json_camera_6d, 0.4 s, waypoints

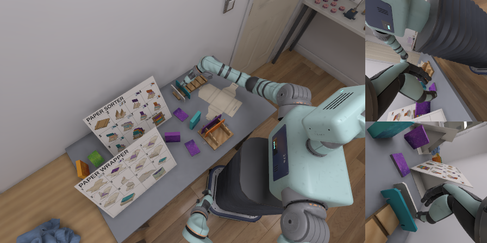R 12 -238 1233, -37 17 91, -72 57 -39, 23, tips 13 21 105, 20 57 106, 5 57 105. L 83 333 857, -22 9 97, -72 66 -22, 26, tips 13 -20 104, 20 -58 106, 6 -59 105. Base. Camera 1107, 1 -45 -89
{"right": {"position": [0.012, -0.238, 1.233], "rotation": [0.586, 0.805, 0.091, -0.721, 0.569, -0.394], "gripper": 0.023, "thumb": [0.013, 0.021, 0.105], "index": [0.020, 0.057, 0.106], "middle": [0.005, 0.057, 0.105]}, "left": {"position": [0.083, 0.333, 0.857], "rotation": [0.663, 0.744, 0.082, -0.715, 0.663, -0.222], "gripper": 0.026, "thumb": [0.013, -0.020, 0.104], "index": [0.020, -0.058, 0.106], "middle": [0.006, -0.059, 0.105]}, "base": [0.000, 0.000, 0.000]}

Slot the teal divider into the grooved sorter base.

{"right": {"position": [0.003, -0.238, 1.265], "rotation": [0.523, 0.850, 0.061, -0.779, 0.506, -0.370], "gripper": 0.024, "thumb": [0.013, 0.021, 0.104], "index": [0.020, 0.058, 0.105], "middle": [0.005, 0.056, 0.105]}, "left": {"position": [0.083, 0.334, 0.857], "rotation": [0.663, 0.744, 0.081, -0.716, 0.662, -0.222], "gripper": 0.026, "thumb": [0.013, -0.019, 0.104], "index": [0.020, -0.058, 0.106], "middle": [0.006, -0.059, 0.105]}, "base": [0.000, 0.000, 0.000]}
